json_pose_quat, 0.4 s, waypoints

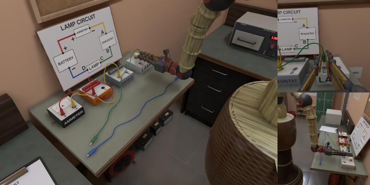R 747 -233 104, 100 -1 -6, 0 -100 0, 11. Base. Camera 112 548 710, 48 -57 -66, -76 -64 0
{"arm": {"position": [0.747, -0.233, 0.104], "rotation": [0.002, 0.729, -0.001, 0.684], "gripper": 0.011}, "base": [0.000, 0.000, 0.000]}

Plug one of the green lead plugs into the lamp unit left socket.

{"arm": {"position": [0.747, -0.232, 0.100], "gripper": 0.000}}
